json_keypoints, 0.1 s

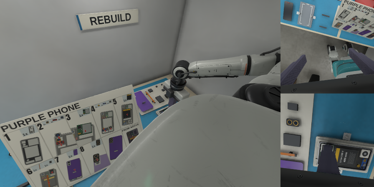R 254 -497 34, 0 0 -100, -92 39 0, 0. L 328 177 509, 0 0 -100, 0 -100 0, 128. Base. Head -51 44. Camera 121 -63 562, 45 -56 -69, -78 -63 0
{"right": {"points": [254.0, -496.5, 153.6, 263.2, -500.5, 33.6, 244.7, -492.7, 33.6]}, "left": {"points": [328.1, 177.0, 629.5, 328.1, 103.0, 509.5, 328.0, 251.0, 509.5]}, "base": [0.0, 0.0, 0.000], "head": [-0.891, 0.768]}

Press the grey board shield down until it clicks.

{"right": {"points": [254.0, -496.6, 146.6, 263.4, -500.6, 26.6, 244.5, -492.6, 26.6]}, "left": {"points": [328.6, 176.3, 629.3, 328.5, 102.4, 509.2, 328.5, 250.4, 509.4]}, "base": [0.1, 0.0, 0.000]}
